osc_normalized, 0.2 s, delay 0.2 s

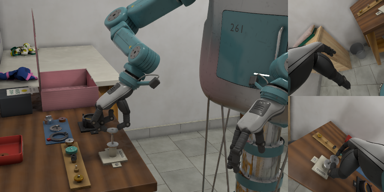R 413 -229 882, 2 7 -100, 92 -40 0, 16, tips 17 25 107, 18 67 108, 6 45 64. L 280 119 899, 0 0 -100, -100 0 0, 96, tips 15 12 123, 21 -106 124, 4 -106 125. Camera 952 517 1306, -62 -71 -33, -75 66 0

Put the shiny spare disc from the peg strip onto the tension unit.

[-0.001, 0.000, -0.077, -0.009, -0.010, -0.013, 0.98, 0.000, 0.000, 0.000, 0.000, 0.000, 0.000, 0.000, 0.000, 0.000, 0.000, 0.000, 0.000, 0.000, 0.000, 0.000, -1.00, 0.000, 0.000, 0.000, 0.000, 0.000, 0.000, 0.000, 0.000, 0.000]
